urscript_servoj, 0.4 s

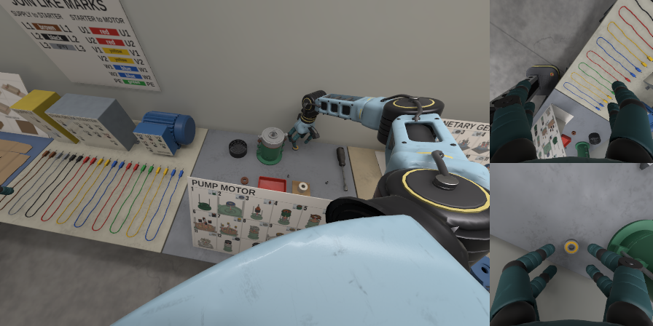R joints 65 63 -93 64 -89 63 97, 477 -492 64, 0 0 -100, 10 100 0, 46, tips 18 -31 131, 19 31 130, -19 31 131, -19 -31 131. L joints 136 82 -123 113 -80 100 29, 399 382 354, 0 0 -100, 100 0 0, 112, tips 19 66 131, 19 -66 131, -19 -66 131, -19 66 131. Torso joints 848. Base. Head -26 57. Camera 116 -31 684, 49 -23 -84, -43 -90 0
servoj([1.1423, 1.1024, -1.6199, 1.1185, -1.5609, 1.1012, 1.6888]) # right
rq_move(151) # right
set_thumb([0.018, -0.031, 0.131]) # right
set_index([0.019, 0.031, 0.130]) # right
set_middle([-0.019, 0.031, 0.131]) # right
set_ring([-0.019, -0.031, 0.131]) # right
servoj([2.3782, 1.4397, -2.1468, 1.9664, -1.3946, 1.7431, 0.5132]) # left
rq_move(0) # left
set_thumb([0.019, 0.066, 0.131]) # left
set_index([0.019, -0.066, 0.131]) # left
set_middle([-0.019, -0.066, 0.131]) # left
set_ring([-0.019, 0.066, 0.131]) # left
set_torso([0.848])
set_base([0.000, 0.000, 0.0000])
set_head([-0.4496, 0.9997])

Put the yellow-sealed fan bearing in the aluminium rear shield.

servoj([1.0775, 1.0232, -1.6196, 0.9974, -1.5342, 1.0393, 1.6398]) # right
rq_move(150) # right
set_thumb([0.018, -0.031, 0.130]) # right
set_index([0.019, 0.031, 0.131]) # right
set_ring([-0.019, -0.032, 0.131]) # right
set_base([0.000, 0.000, -0.0001])
set_head([-0.4473, 0.9997])
